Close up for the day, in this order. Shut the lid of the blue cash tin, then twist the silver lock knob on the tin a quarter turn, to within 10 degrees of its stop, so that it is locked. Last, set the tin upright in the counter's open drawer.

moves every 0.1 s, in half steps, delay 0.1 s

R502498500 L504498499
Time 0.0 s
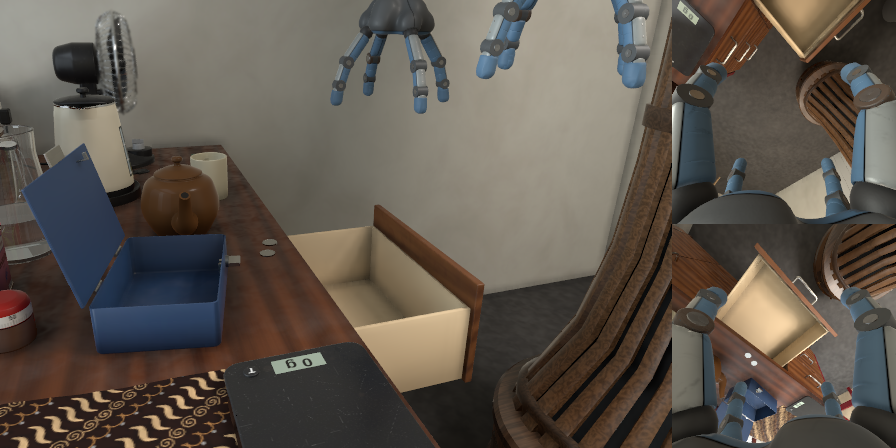C521 R526534503500600500535500406195t500390679i609500679m500609679r391500679e581474591 L571513424500600500465500594195t500610679i610500679m500390679r390500679e631456508

hold
R504498499e496504499 Le496504499
Re494510499 Le492510500
R503496497e492516500 L502498498e490514500
Re491520498 Le488516501
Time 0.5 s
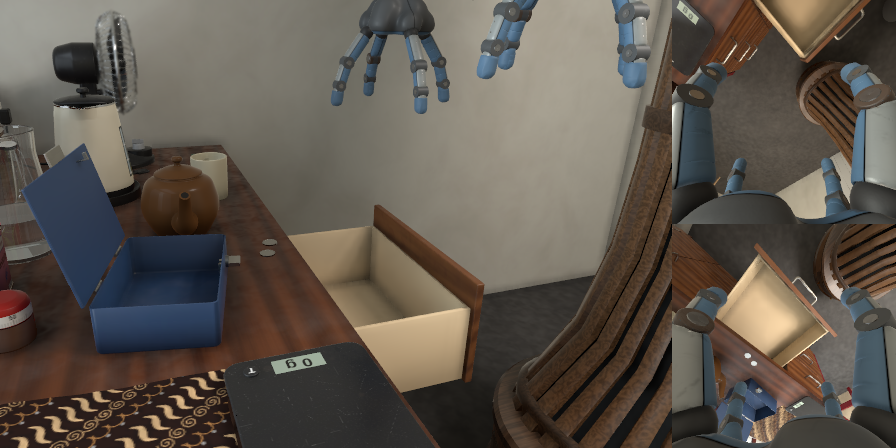C521 R527534503500600500535500406195t500390679i609500679m500609679r391500679e580477591 L571513424500600500466500594195t500610679i610500679m500390679r390500679e630458508

Re489522498 Le488520501
Re488526501 L504498499e488524501
Re485528499 Le486526501
Re485530499 Le484526502
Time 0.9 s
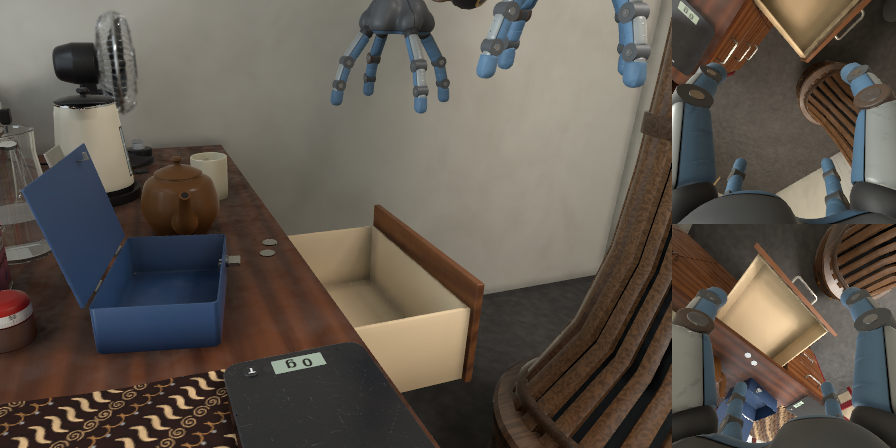C521 R527534503500600500535500406195t500390679i609500679m500609679r391500679e578482591 L571513424500600500465500594195t500610679i610500679m500390679r390500679e628463509

Re485530497 Le482526500
Re485530497 Le482526500
Re485530497 Le482526500
R502498500e483530498 Le482526500
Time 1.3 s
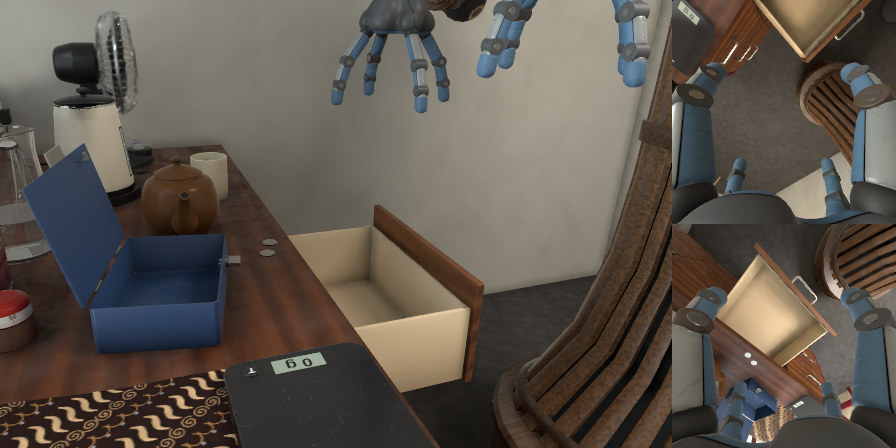C521 R527534503500600500535500406195t500390679i609500679m500609679r391500679e575489591 L571513424500600500466500594195t500610679i610500679m500390679r390500679e625469509

Re483530498 Le482526500
Re483526498 Le481524498
R502500500e485522497 Le485518499
Re489518496 Le487514499
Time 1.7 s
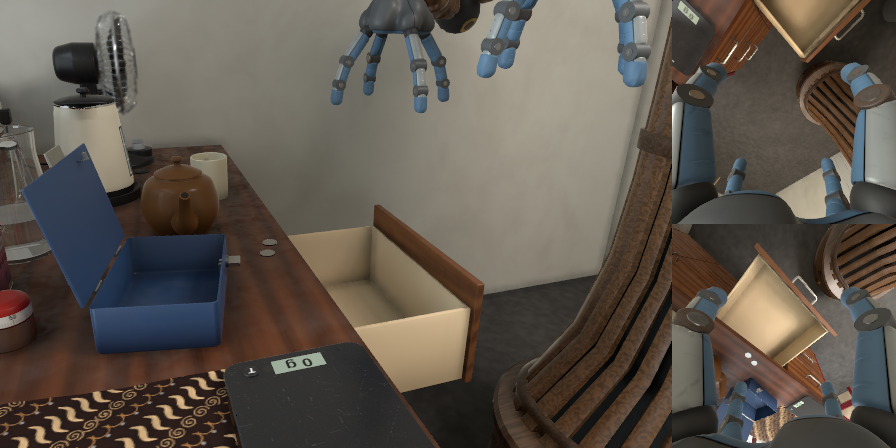C521 R526534503500600500535500406195t500390679i609500679m500609679r391500679e572496591 L571513424500600500466500594195t500610679i610500679m500390679r390500679e622475509

Re491514498 L504502499e489512498
Le494508501
hold
hold
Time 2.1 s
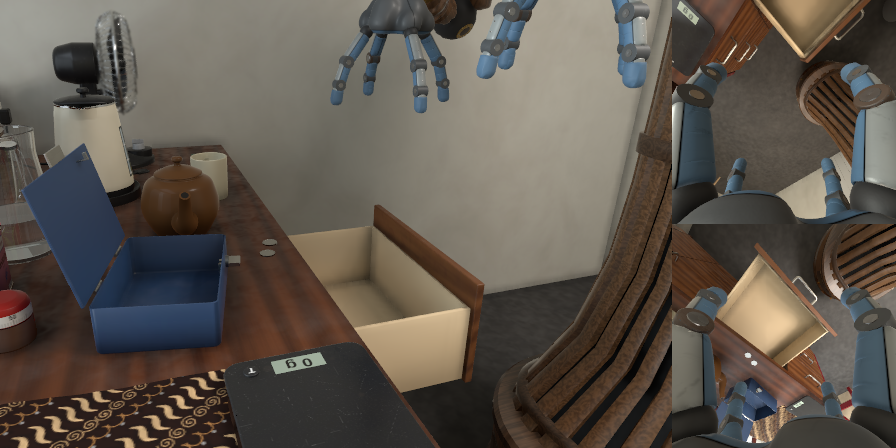C521 R527534503500600500535500406195t500390679i609500679m500609679r391500679e571498590 L571513424500600500466500594195t500610679i610500679m500390679r390500679e620476509

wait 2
L502500498
hold
L502502498
L502502498498500502500
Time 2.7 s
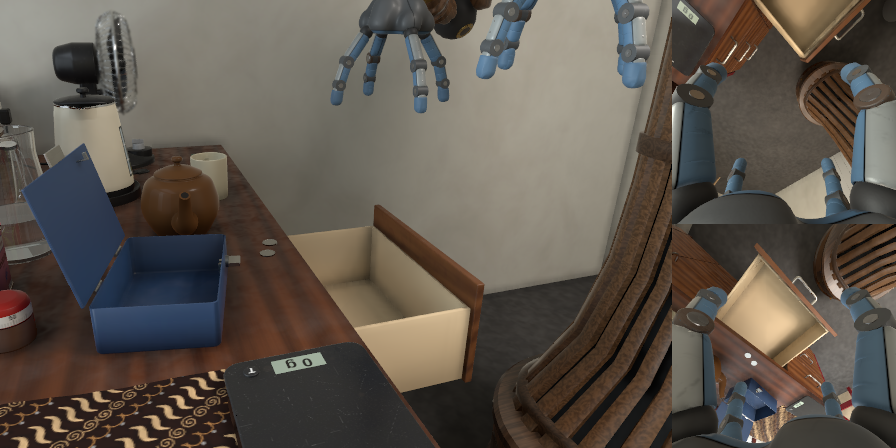C521 R527534503500600500535500406195t500390679i609500679m500609679r391500679e571498590 L570513424500600500466500594195t500610679i610500679m500390679r390500679e620476509

L501504496497502503500e507514494
L501506494e506520490
L499506494497502503500e508518490
L498506492497502503500e508516492
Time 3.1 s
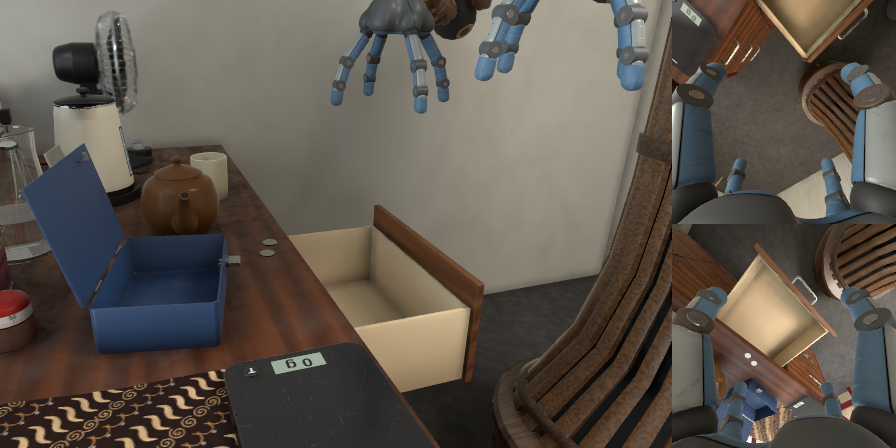C521 R527534503500600500535500406195t500390679i609500679m500609679r391500679e571498590 L570514423499600498466502594195t500610679i610500679m500390679r390500679e622480508

L498508492497502503500e510520492
L496510493495502503500e514524489
L496510491495504503500e516526488
L495510489495504505500e515526486
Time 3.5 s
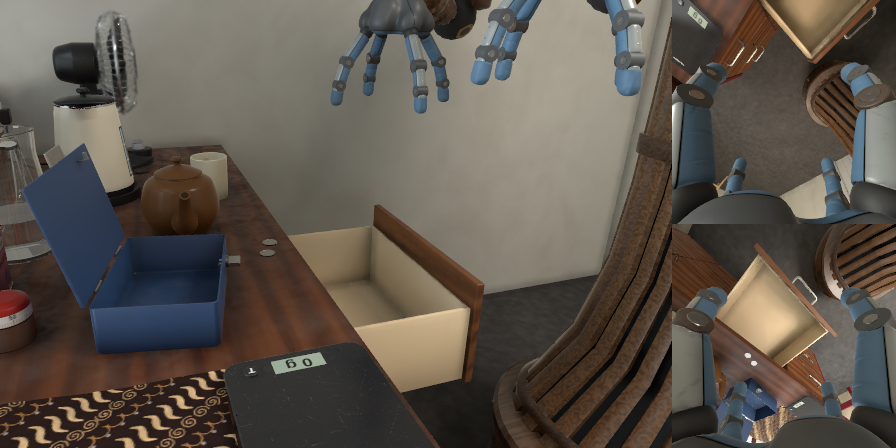C521 R527534503500600500535500406195t500390679i609500679m500609679r391500679e571498590 L568516422497600494468505595195t500610679i610500679m500390679r390500679e625485505

L495512489493504506500e519530484
L495512489493504506500e521532483
L493512487493504506500e520534479
L491514488493506506500e521534477
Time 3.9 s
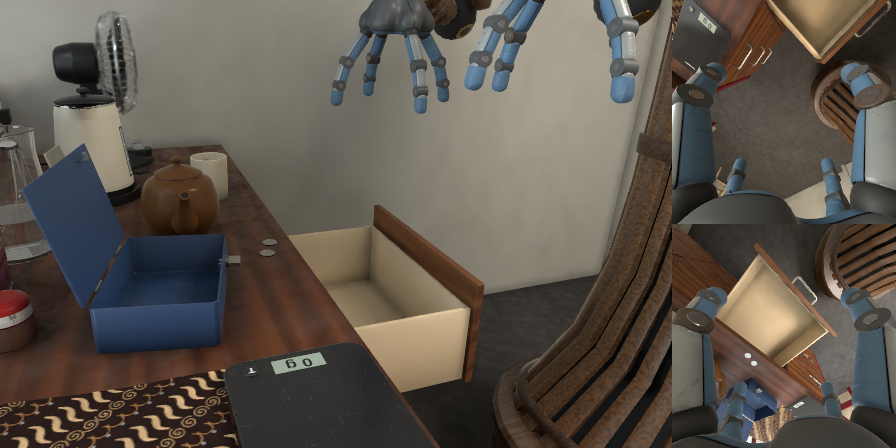C521 R527534503500600500535500406195t500390679i609500679m500609679r391500679e571498590 L567519419493599489471508595195t500610679i610500679m500390679r390500679e630492502

L491514488493506506500e523536474
L491514486491506506500e526536472
L491514486491508506500e528538469
L491514488493508508500e528538467
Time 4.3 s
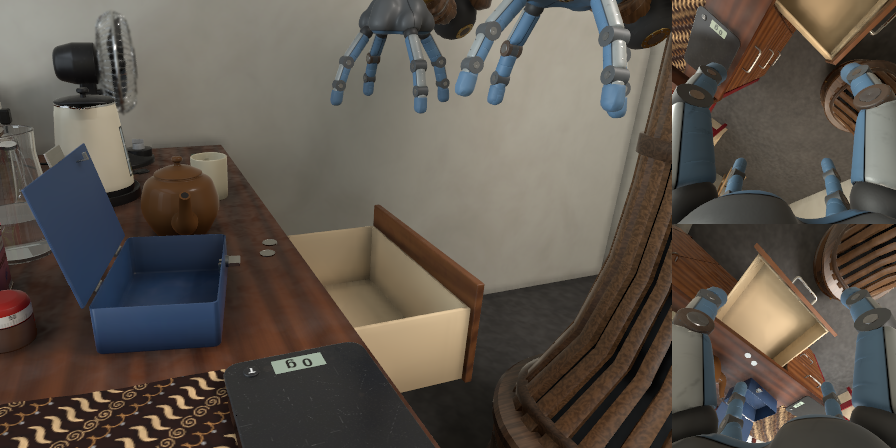C521 R527534503500600500535500406195t500390679i609500679m500609679r391500679e571498591 L564522416489598483475514596195t500610679i610500679m500390679r390500679e636500495

L491514486493508508500e527538465
L489512486492508508500e528538461
L489512486492508508500e530538459
L489514486493508508500e529538455
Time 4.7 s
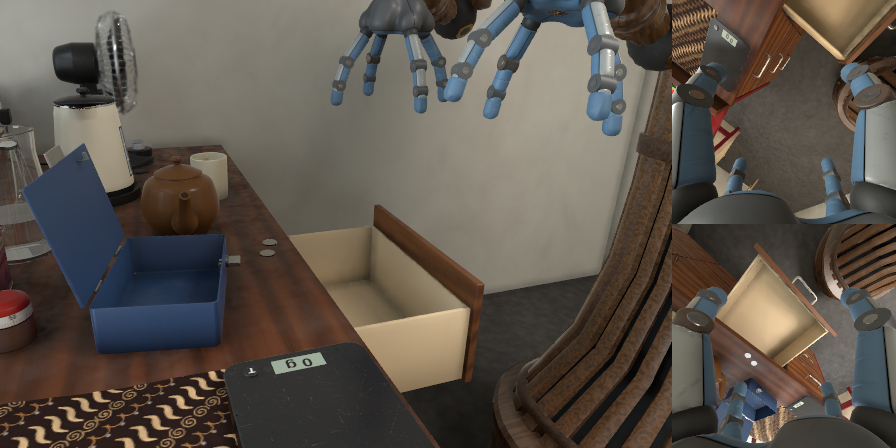C521 R527534503500600500535500406195t500390679i609500679m500609679r391500679e571498591 L560525413482596478480518596195t500610679i610500679m500390679r390500679e643509487

L487514487493510508500e530536450
L487512487493512508500e530536448
L487510488493512508500e529534446
L487510488494510510500e531532444
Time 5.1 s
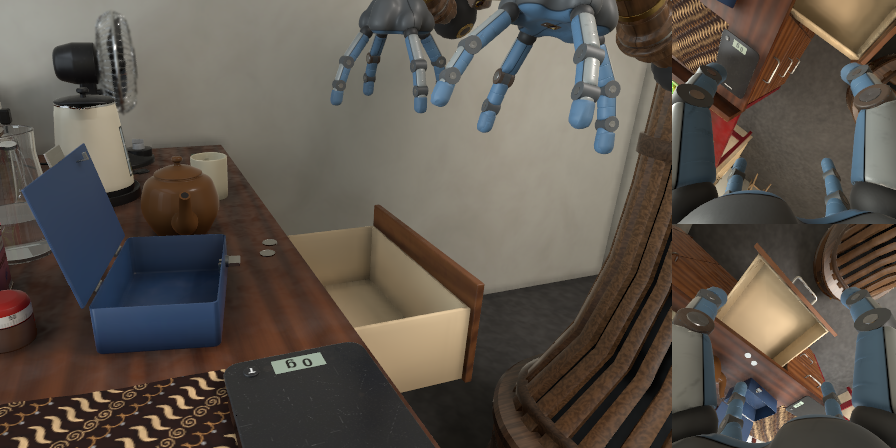C521 R527534503500600500535500406195t500390679i609500679m500609679r391500679e571498591 L556528411475594474487523596195t500610679i610500679m500390679r390500679e650517475

L487510488494512510500e530530440
L488510490493512508500e527528437
L488510490495512507500e525526435
L488508490495514507500e524522433
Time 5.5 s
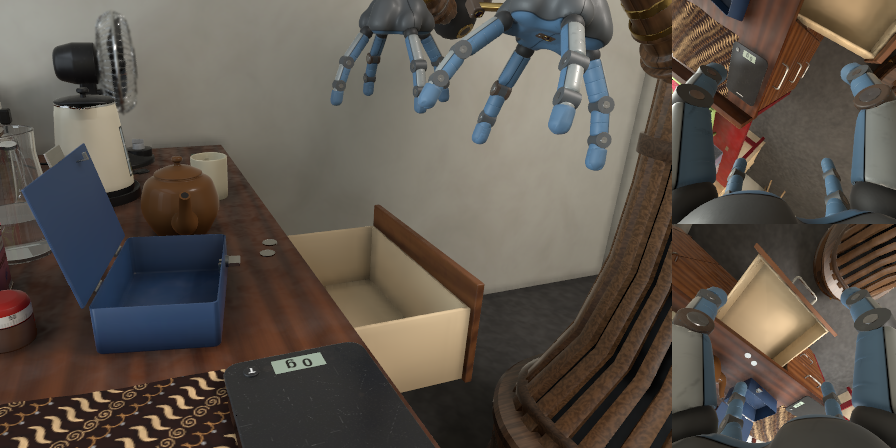C521 R527534503500600500535500406195t500390679i609500679m500609679r391500679e571498591 L553531408468590472493527596195t500610679i610500679m500390679r390500679e657524461

L488508492495514507500e522520432
L489508494497514507500e521516430
L489508494497514505500e519514426
L489506494497514505500e517510427
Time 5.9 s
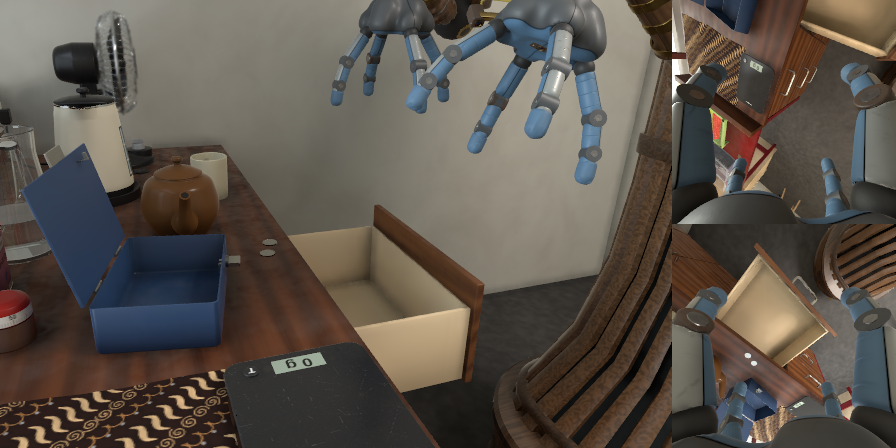C521 R527534503500600500535500406195t500390679i609500679m500609679r391500679e571498591 L549532407461588473502531595195t500610679i610500679m500390679r390500679e662528445

L490506494499514504500e517508427
L490504494499514504500e515504427
L492504493499514504500e515502427
L493506495499514504500e512500426
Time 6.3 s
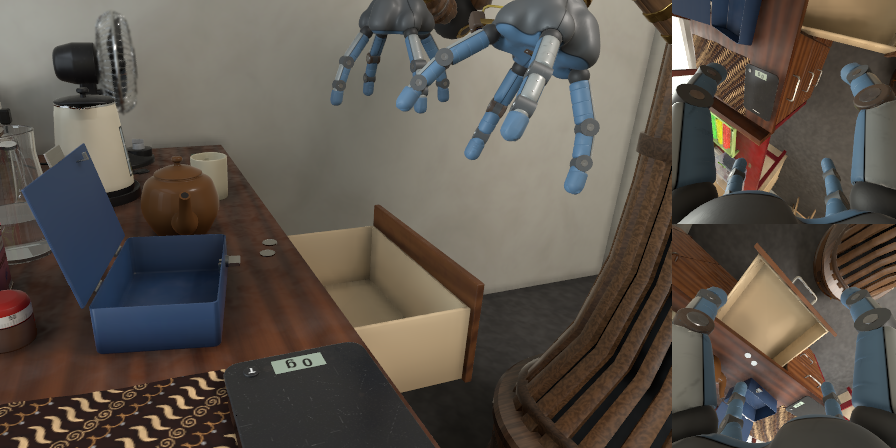C521 R527534503500600500535500406195t500390679i609500679m500609679r391500679e571498591 L546534406456586475511533594195t500610679i610500679m500390679r390500679e665529429

L490502500499516504500e510496416
L495502495498514502500e507492423
L497502495500512502500e504488427
L495500497500512502500e502486428
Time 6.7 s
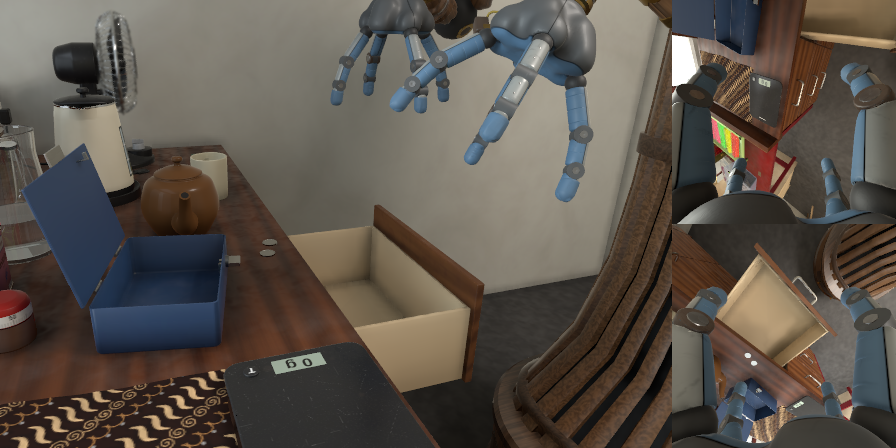C521 R527534503500600500535500406195t500390679i609500679m500609679r391500679e571498591 L543535406452585478520535592195t500610679i610500679m500390679r390500679e667527411

L495500497500514500500e501484428
L497500497500512500500e499482429
L498500498500512500500e497480431
L500500498502512500500e494476434
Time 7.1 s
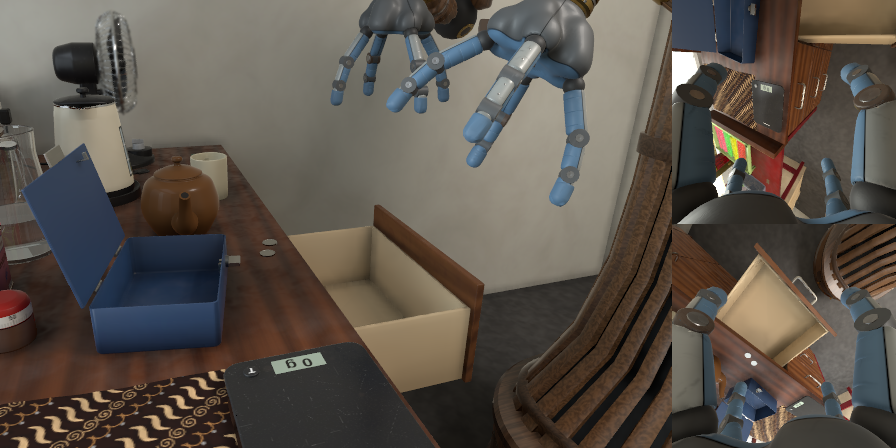C521 R527534503500600500535500406195t500390679i609500679m500609679r391500679e571498591 L542535406450585482528535589195t500610679i610500679m500390679r390500679e667523395

L499498496502510498500e492474436
L500496498500510498500e491472439
L500496498500510498500e491472441
L502496498502508498500e489472443
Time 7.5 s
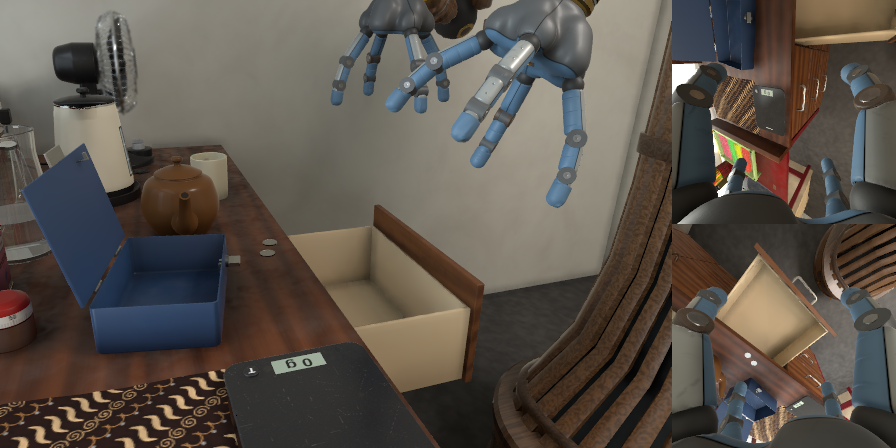C521 R527534503500600500535500406195t500390679i609500679m500609679r391500679e571498591 L541535405450585486535535587195t500610679i610500679m500390679r390500679e665517381

L502496498502508498500e488470445
L502496498502508498500e486468448
L502496498502508498500e485468452
L502494498499508496500e486468456
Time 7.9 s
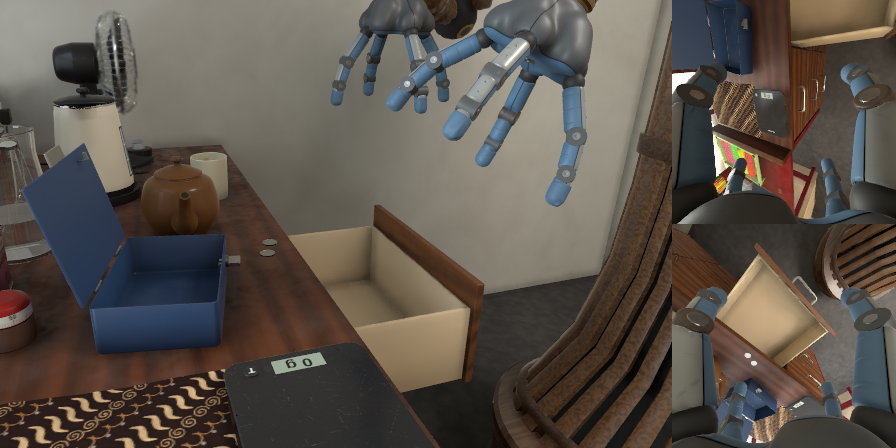C521 R527534503500600500535500406195t500390679i609500679m500609679r391500679e571498591 L541534405451587489541534585195t500610679i610500679m500390679r390500679e663510370

L502494498499506496500e483470461
L502494498502506498500e486470462
L503494497502506498500e488470464
L503492497500504498500e487470468
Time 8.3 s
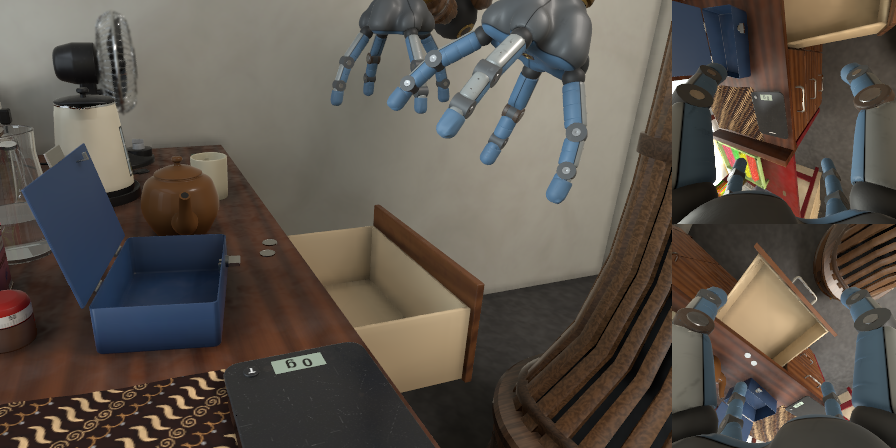C521 R527534503500600500535500406195t500390679i609500679m500609679r391500679e571498591 L541533405453588491546533582195t500610679i610500679m500390679r390500679e660504361

L502492498500504498500e485474470
L502494498500504498500e484474473
L502494498501504496500e487476476
L503494497e487478480
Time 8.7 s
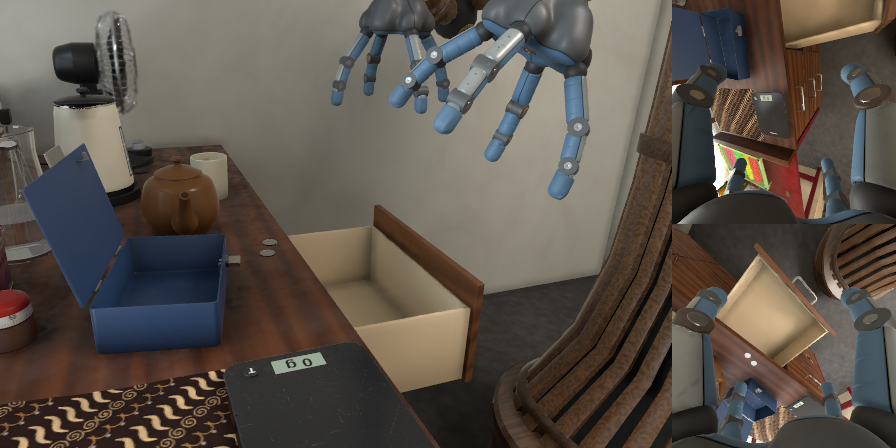C521 R527534503500600500535500406195t500390679i609500679m500609679r391500679e571498591 L541532404454589492549532581195t500610679i610500679m500390679r390500679e657498355

L503494497500502498500e490480482
L502496500500502498500e488482484
L502496500500502498500e489484486
L502496500e492486490
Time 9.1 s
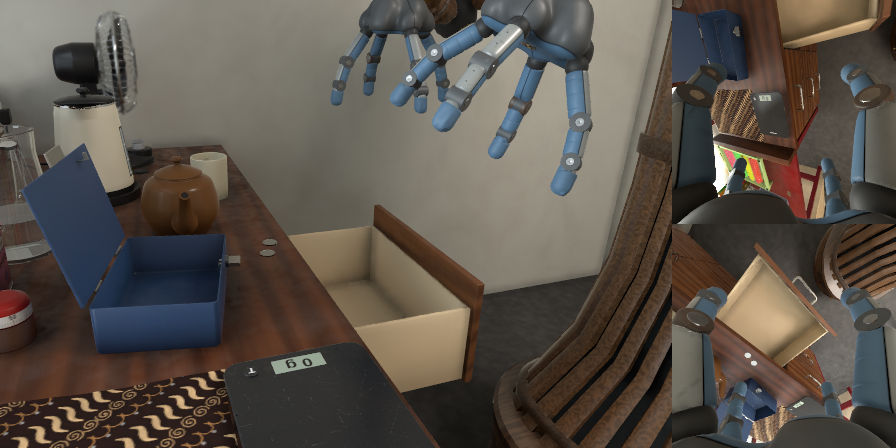C521 R527534503500600500535500406195t500390679i609500679m500609679r391500679e571498591 L541531403456590493551531580195t500610679i610500679m500390679r390500679e655494352

Le494488491
L502496500500502500500
hold
hold
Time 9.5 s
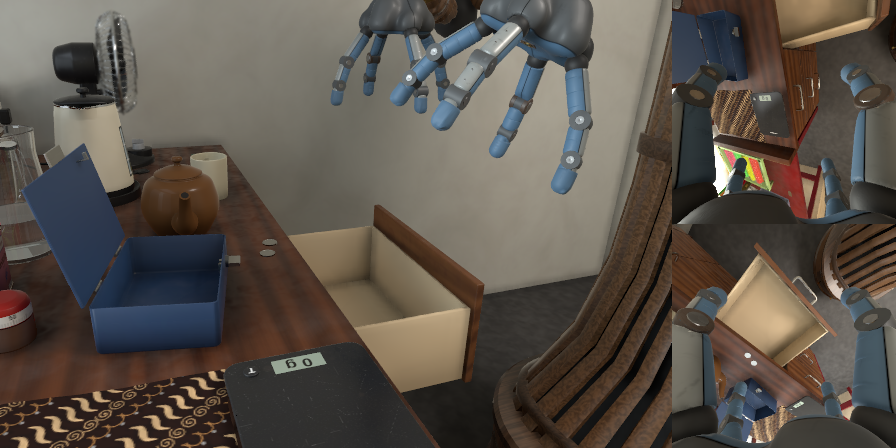C521 R527534503500600500535500406195t500390679i609500679m500609679r391500679e571498591 L541531403456590493552531579195t500610679i610500679m500390679r390500679e655492350

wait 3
L504498501
hold
L504496501
hold
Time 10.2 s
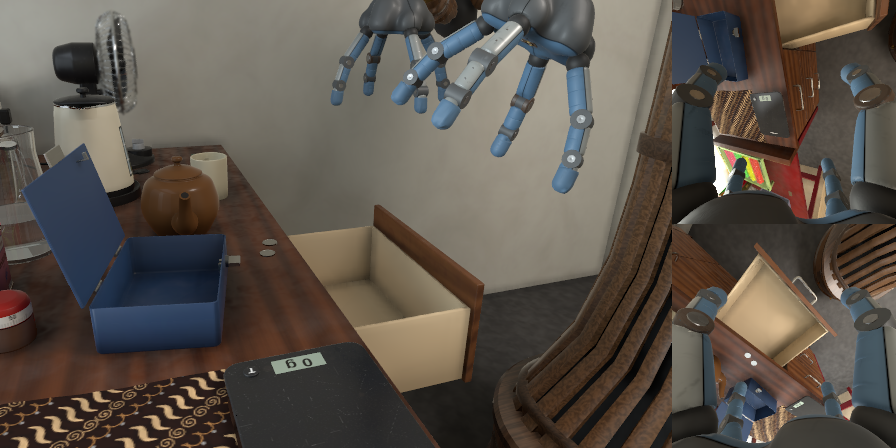C521 R527534503500600500535500406195t500390679i609500679m500609679r391500679e571498591 L541531403456590493552531579195t500610679i610500679m500390679r390500679e655492350

hold
L500500500i499500500m500501500r501500500
L492504502t500494500i494500500m500506500r506500500
L480508504t500488500i488500500m500512500r512500500
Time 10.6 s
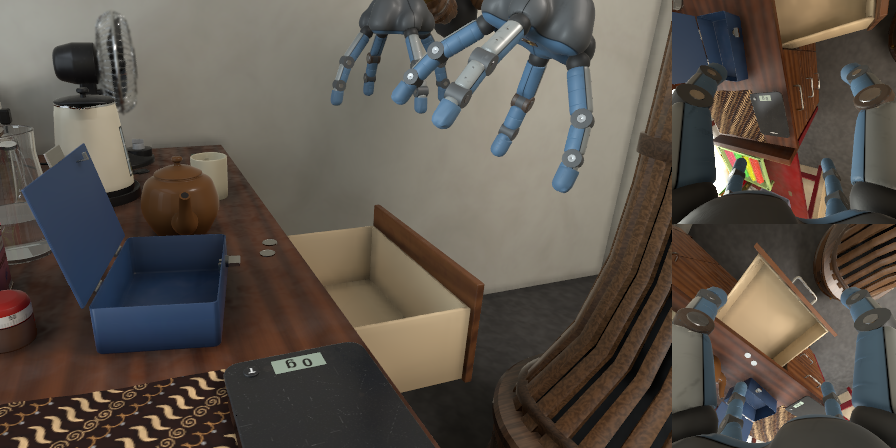C521 R527534503500600500535500406195t500390679i609500679m500609679r391500679e571498591 L540531404456590493552531579195t500609679i608500679m500392679r392500679e654492351

L459518509t500489500i488500500m500512500r512500500
L438528514t500491500i489500500m500511500r511500500e440498515
L422536517500500500500t500494500i489500500m500511500r511500500e429494520
L412538517t500495500i489500500m500511500r511500500e424494527
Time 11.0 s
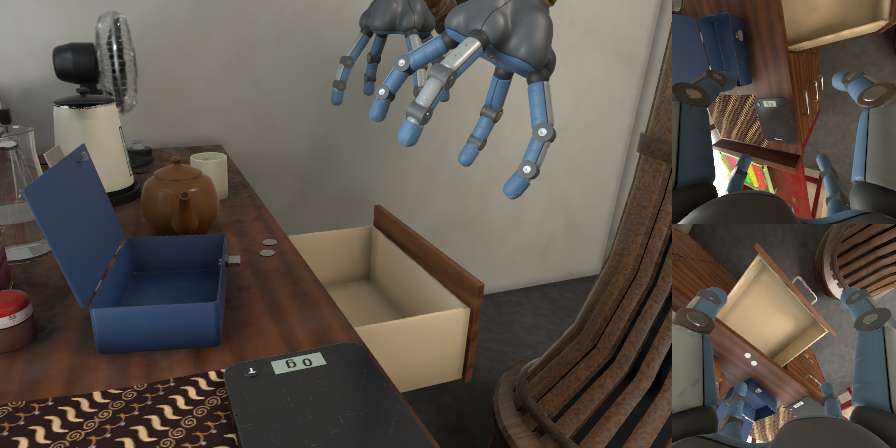C521 R527534503500600500535500406195t500390679i609500679m500609679r391500679e571498591 L527537406457590493552531580169t500595679i593500679m500407679r407500679e643492354

L410538518t500495500i489500500m500511500r511500500e423494533
L410538518t500493500i489500500m500511500r511500500e424494535
L410540518500500502500t500492500i489500500m500511500r511500500e424490537
L410540518t500491500i488500500m500511500r511500500e425486539
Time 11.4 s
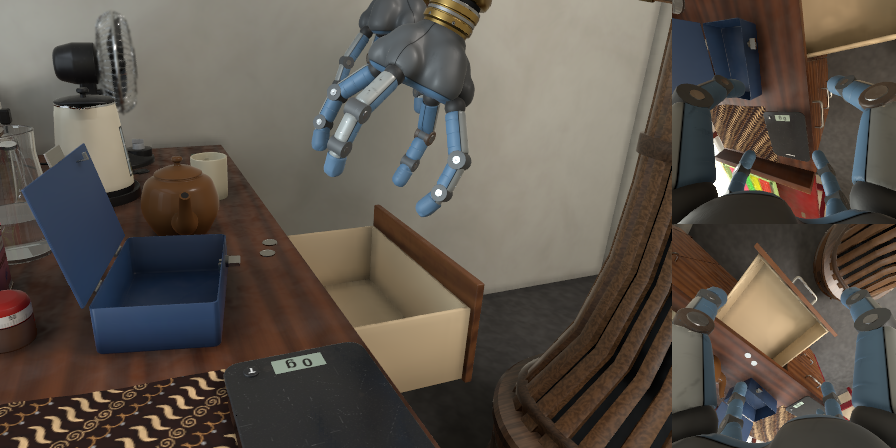C521 R527534503500600500535500406195t500390679i609500679m500609679r391500679e571498591 L506547410458591493552530580147t500587679i580500679m500420679r420500679e626490362

L410540518t500491500i488500500m500512500r512500500e426484543
L414540517t500491500i488500500m500512500r512500500e428484547
L420540516t500491500i488500500m500512500r512500500e431484548
L423542515t500491500i488500500m500512500r512500500e436484551
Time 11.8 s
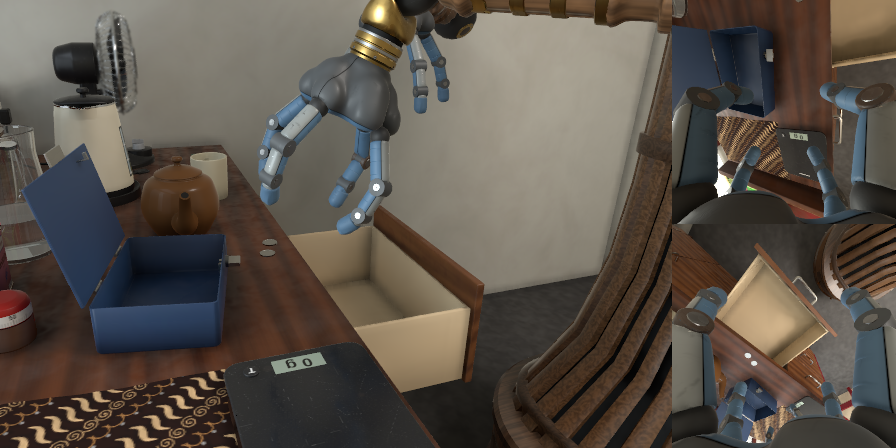C521 R527534503500600500535500406195t500390679i609500679m500609679r391500679e571498591 L487556414458591493552530580123t500576679i566500679m500434679r434500679e610486372

L427542514t500491500i489500500m500511500r511500500e437484557
L431542513t500489500i495500500m500505500r505500500e440482560
L439538511t500488500i496500500m500505500r505500500e444482562
L447532510t500488500e449482558
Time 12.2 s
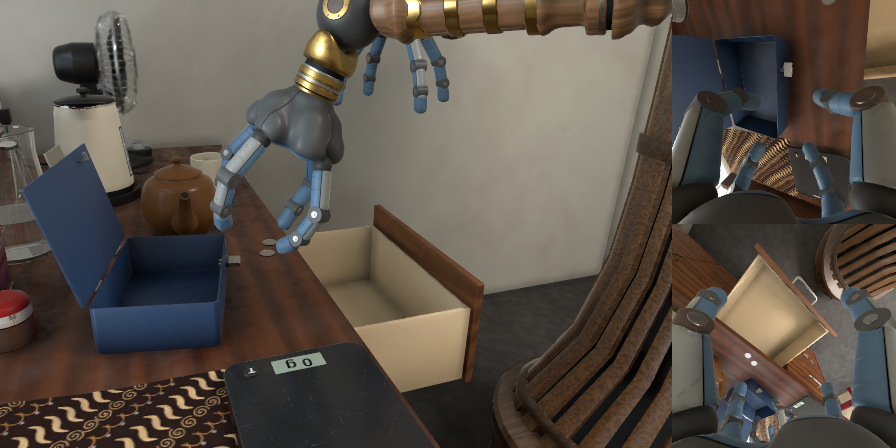C521 R526534503500600500535500406195t500390679i609500679m500609679r391500679e571498591 L471566418458591493552530580101t500563679i557500679m500443679r443500679e596482385

L464522506t500497499i492500498m500508498r508500498
L482510502t500488497i478500494m500521494r521500494
L494502499t500497499i497500499m500503499r503500499
Lt500488497i489500497m500511497r511500497
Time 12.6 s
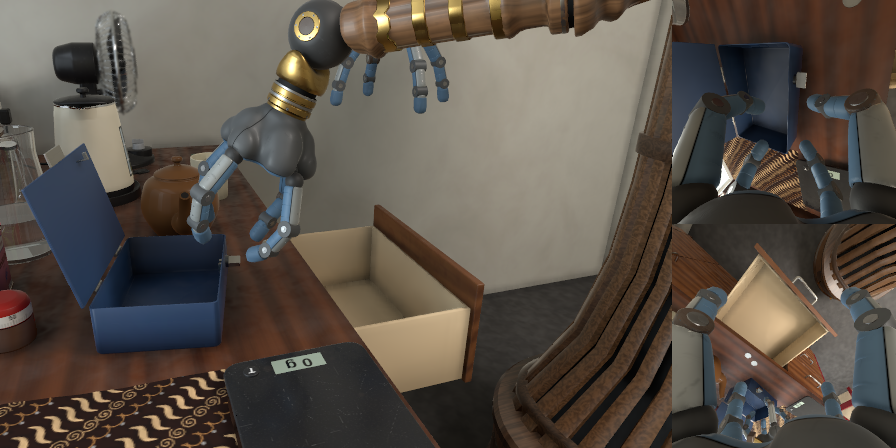C521 R526534503500600500535500406195t500390679i609500679m500609679r391500679e571498591 L465570419457590493552531580075t500552677i543500676m500457676r457500676e592481391

Lt500503501i512500503m500488503r488500503
hold
hold
Rt500495498i505500498m500505498r495500498 Lt500502501
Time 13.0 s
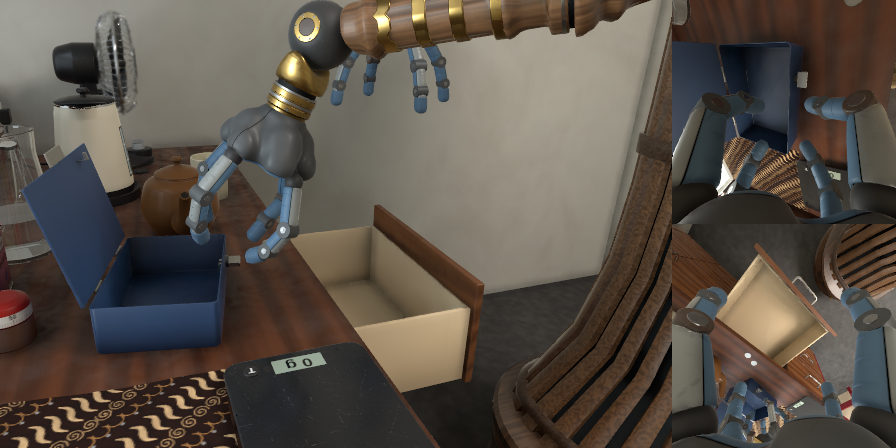C521 R527534503500600500535500406195t500390679i609500679m500609679r391500679e571498591 L465570419457590493552531580088t500554678i553500678m500447678r447500678e592481391

Rt500486492i514500493m500514493r486500493
Rt500478485i523500487m500523487r477500487
Rt500478483i524500485m500524485r476500485
Rt500485487i517500488m500517488r483500488
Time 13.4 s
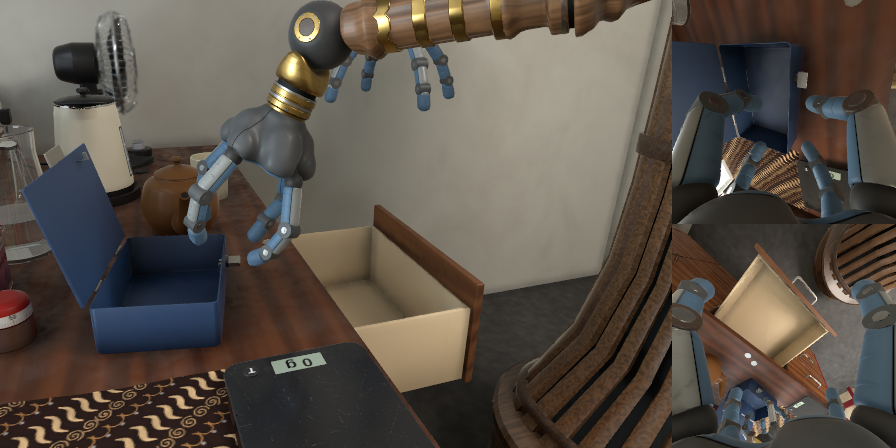C521 R527534503500600500535500406195t500370666i629500669m500629669r371500669e571498591 L465570419457590493552531580090t500555679i554500679m500446679r446500679e592481391

Rt500493493i509500493m500509493r491500493
hold
hold
L498506498t500498500i498500500m500502500r502500500
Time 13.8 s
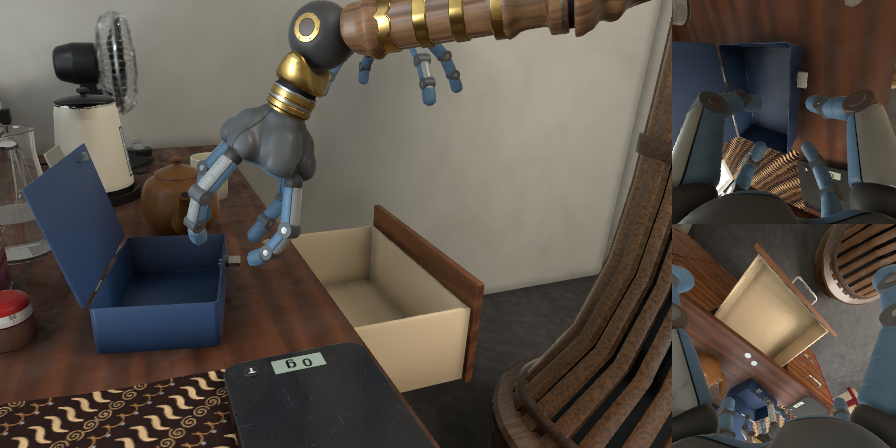C521 R527534503500600500535500406195t500363659i638500662m500638662r362500662e571498591 L465570419457590493552531580090t500555679i554500679m500446679r446500679e592481391

L495518497t500492500i492500500m500508500r508500500
L494536499t500488500i489500500m500511500r511500500
L496550499t500497499i496500499m500504499r504500499
L502556498t500488496i482500494m500518494r518500494
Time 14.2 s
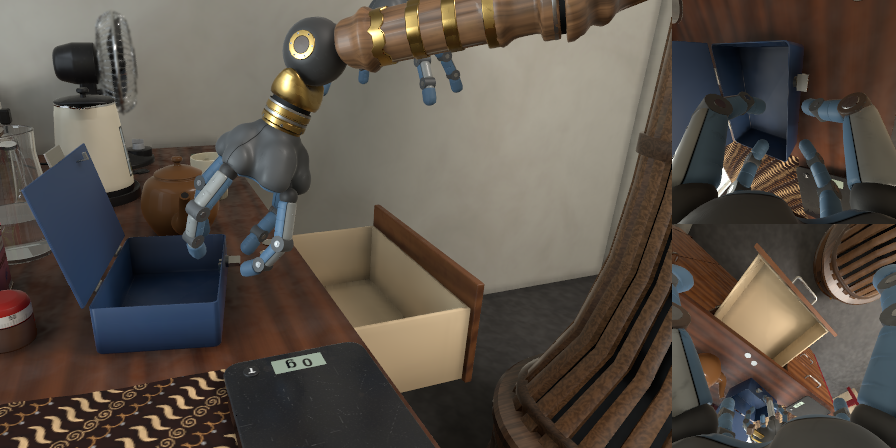C521 R527534503500600500535500406195t500363659i638500662m500638662r362500662e571498591 L463578418457590494552530580072t500545679i546500679m500454679r454500678e589481397

L508554498t500497500i497500500m500503500r503500500
L517542502t500494499i491500498m500509498r509500498
L528528506t500485495i480500492m500520492r520500492
L545514509500498500500t500501501i501500501m500499501r499500501e525520476
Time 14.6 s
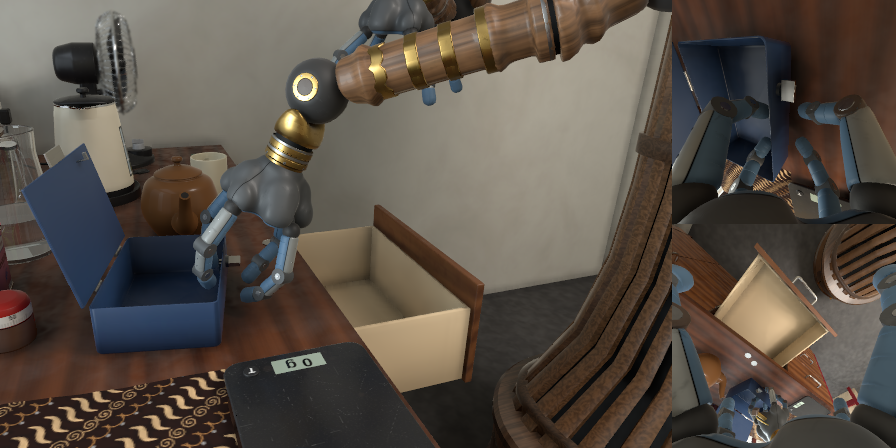C521 R526534503500600500535500406195t500363659i638500662m500638662r362500662e571498591 L467588419457590493552531580045t500533675i531499674m501469674r470500673e591485401

L558504514500496500500t500493498i489501497m499511497r509500497e538526461
L565498516500496500500t500510505i516501507m499485507r485500507e545532463
L568500520500496500500i514501505m499487505r490500504e547532471
L566498522500494500500t500507503i516501505m499484505e544530478
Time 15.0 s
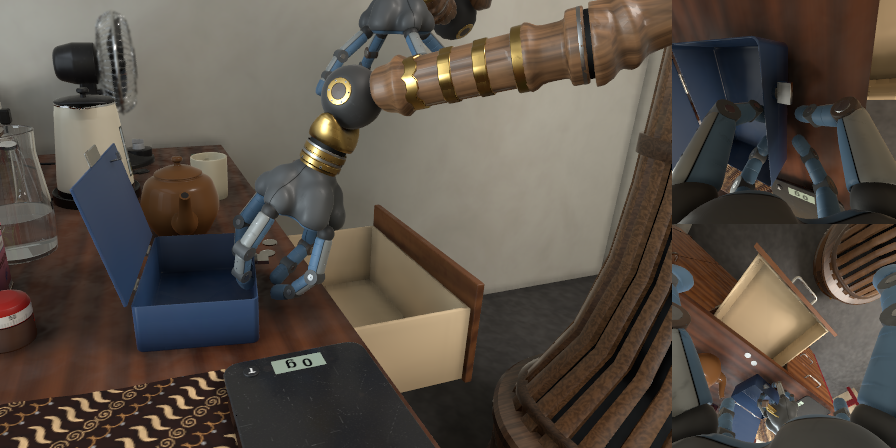C521 R527534503500600500535500406195t500363659i638500662m500638662r362500662e571498591 L479589422457590492550531581059t500539678i540499679m501460679r462500678e602492391

L566498520500494498500i510501502e543530482
L564500521500494498500i504502501e542530487
L564500521500494500500i501502500m499501500e543528489
L564498519500496500500i498502499m499503499
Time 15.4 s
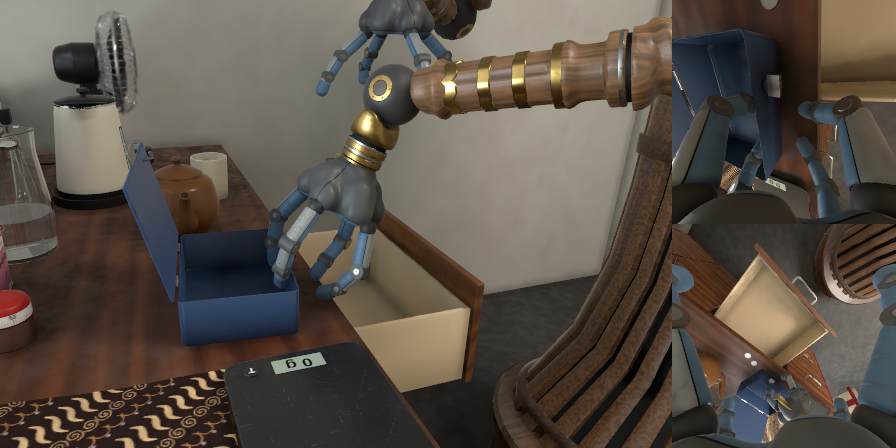C521 R527534503500600500535500406195t500363659i638500662m500638662r362500662e571498591 L493588427457590490546531583071t500542679i550499681m500452681r458500679e613499387

L557496516500496500500t500503500i499502499m499501499r497500500
L537492510500496498500t500509500i504501498m499495498r491500500
L513480503t500513500i510501498m500489498r488500500
L495458497500498500500i510500498m500490499r490500500e487486488
